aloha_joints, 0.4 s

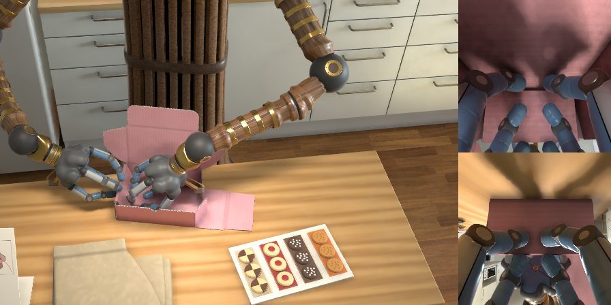R joints 71 49 -106 96 103 -56 -122, 586 -102 929, 2 84 -54, -70 40 59, 31, tips 0 -25 179, 25 0 179, 1 26 179, -26 0 179. L joints 45 60 -111 98 79 -45 -84, 585 -29 885, -1 -60 -80, 72 55 -42, 39, tips 0 29 179, 29 0 179, 0 -29 179, -30 0 179. Torso joints 488. Base. Camera 1837 226 2365, -70 0 -71, -5 100 5
[0.777, 1.052, -1.937, 1.719, 1.384, -0.783, -1.474, 0.20, 0.000, 0.029, 0.179, 0.029, 0.000, 0.179, 0.000, -0.029, 0.179, -0.030, 0.000, 0.179, 1.239, 0.863, -1.849, 1.681, 1.802, -0.975, -2.122, 0.16, 0.000, -0.025, 0.179, 0.025, 0.000, 0.179, 0.001, 0.026, 0.179, -0.026, 0.000, 0.179, 0.488, 0.000, 0.000, 0.000]

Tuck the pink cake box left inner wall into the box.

[0.756, 1.032, -1.925, 1.699, 1.392, -0.776, -1.481, 0.20, 0.000, 0.029, 0.179, 0.030, 0.000, 0.179, 0.000, -0.029, 0.179, -0.030, 0.000, 0.179, 1.229, 0.867, -1.860, 1.677, 1.780, -0.966, -2.105, 0.08, 0.000, -0.025, 0.178, 0.025, 0.000, 0.179, 0.003, 0.009, 0.171, -0.013, -0.001, 0.173, 0.487, 0.000, 0.000, 0.000]
